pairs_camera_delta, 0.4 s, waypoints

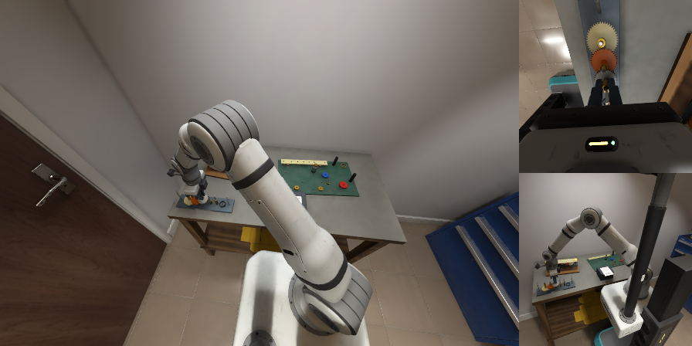R -262 103 782, 0 63 77, 11 -77 63, 11. Base. Head 8 51. Camera 746, 0 -63 -77

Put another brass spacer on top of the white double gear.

position x=+0 y=+4 z=+6 rotation rx=+0.0 ry=+0.0 rz=+0.0 grip=-11 | base forward=+0 left=+0 turn_left=+0.0 | head pan=-0.1 tilt=+0.0
